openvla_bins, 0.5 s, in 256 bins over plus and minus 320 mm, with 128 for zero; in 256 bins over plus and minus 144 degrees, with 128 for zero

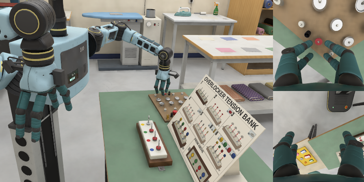R -205 61 566, -5 90 44, 28 -41 87, 112, tips 19 -66 131, 19 66 131, -19 66 131, -19 -66 131. L 147 -1 1441, -5 90 44, -50 36 -79, 27, tips 19 22 131, 19 -22 131, -19 -22 131, -19 21 131. Base. Camera 660, 5 -90 -44

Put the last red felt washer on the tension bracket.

128 128 128 128 128 128 255 128 128 128 128 128 128 128 128 128 128 128 128 128 130 129 128 128 128 3 128 126 128 128 130 128 128 130 128 128 126 128 128 128 128
